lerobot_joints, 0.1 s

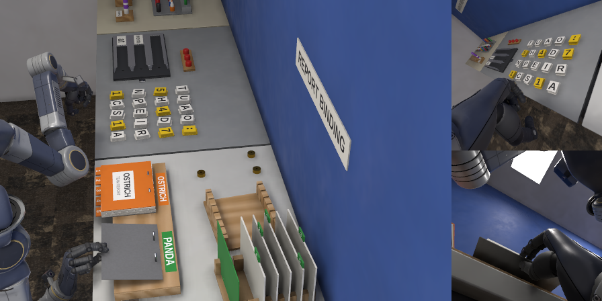R joints -15 1 -62 51 -135 -113 123, 317 16 914, 97 -7 22, -22 2 98, 0, tips 15 41 124, 24 54 125, 6 54 125, -10 43 56, -22 42 50. L joints 17 49 50 98 -19 -96 -35, 400 559 997, 0 -1 -100, -76 -65 0, 17, tips 17 -24 106, 17 -70 107, 6 -44 74, -10 -40 66, -22 -40 59. Torso joints 610. Base. Camera 104 -1282 2135, 32 75 -58, 92 -39 0
{"right_j1.pos": -15.4, "right_j2.pos": 1.2, "right_j3.pos": -61.9, "right_j4.pos": 50.8, "right_j5.pos": -135.0, "right_j6.pos": -113.2, "right_j7.pos": 122.6, "right_grip.pos": 0, "right_thumb_x.pos": 15.3, "right_thumb_y.pos": 40.5, "right_thumb_z.pos": 124.1, "right_index_x.pos": 23.9, "right_index_y.pos": 53.9, "right_index_z.pos": 125.4, "right_middle_x.pos": 6.2, "right_middle_y.pos": 54.0, "right_middle_z.pos": 125.4, "right_ring_x.pos": -10.2, "right_ring_y.pos": 42.6, "right_ring_z.pos": 55.6, "right_little_x.pos": -21.8, "right_little_y.pos": 41.6, "right_little_z.pos": 50.5, "left_j1.pos": 17.1, "left_j2.pos": 48.6, "left_j3.pos": 49.7, "left_j4.pos": 98.0, "left_j5.pos": -19.3, "left_j6.pos": -96.0, "left_j7.pos": -34.7, "left_grip.pos": 18, "left_thumb_x.pos": 16.9, "left_thumb_y.pos": -24.4, "left_thumb_z.pos": 106.2, "left_index_x.pos": 16.9, "left_index_y.pos": -69.5, "left_index_z.pos": 107.4, "left_middle_x.pos": 6.3, "left_middle_y.pos": -43.7, "left_middle_z.pos": 74.1, "left_ring_x.pos": -10.0, "left_ring_y.pos": -40.2, "left_ring_z.pos": 65.8, "left_little_x.pos": -21.7, "left_little_y.pos": -39.6, "left_little_z.pos": 59.1, "t1.pos": 609.7, "forward.pos": 0.0, "left.pos": 0.0, "turn_left.pos": 0.0}

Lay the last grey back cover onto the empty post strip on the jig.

{"right_j1.pos": -15.6, "right_j2.pos": 1.1, "right_j3.pos": -62.1, "right_j4.pos": 50.9, "right_j5.pos": -135.0, "right_j6.pos": -113.5, "right_j7.pos": 122.2, "right_grip.pos": 0, "right_thumb_x.pos": 15.3, "right_thumb_y.pos": 38.5, "right_thumb_z.pos": 124.1, "right_index_x.pos": 23.9, "right_index_y.pos": 55.9, "right_index_z.pos": 125.4, "right_middle_x.pos": 6.2, "right_middle_y.pos": 56.0, "right_middle_z.pos": 125.3, "right_ring_x.pos": -10.5, "right_ring_y.pos": 42.1, "right_ring_z.pos": 56.0, "right_little_x.pos": -21.4, "right_little_y.pos": 41.6, "right_little_z.pos": 50.5, "left_j1.pos": 17.1, "left_j2.pos": 48.6, "left_j3.pos": 49.7, "left_j4.pos": 98.0, "left_j5.pos": -19.3, "left_j6.pos": -96.0, "left_j7.pos": -34.7, "left_grip.pos": 18, "left_thumb_x.pos": 16.6, "left_thumb_y.pos": -24.7, "left_thumb_z.pos": 106.2, "left_index_x.pos": 16.8, "left_index_y.pos": -69.4, "left_index_z.pos": 107.5, "left_middle_x.pos": 6.3, "left_middle_y.pos": -43.5, "left_middle_z.pos": 73.4, "left_ring_x.pos": -10.1, "left_ring_y.pos": -40.4, "left_ring_z.pos": 65.4, "left_little_x.pos": -21.5, "left_little_y.pos": -39.6, "left_little_z.pos": 59.2, "t1.pos": 609.7, "forward.pos": 0.1, "left.pos": 0.1, "turn_left.pos": 0.0}
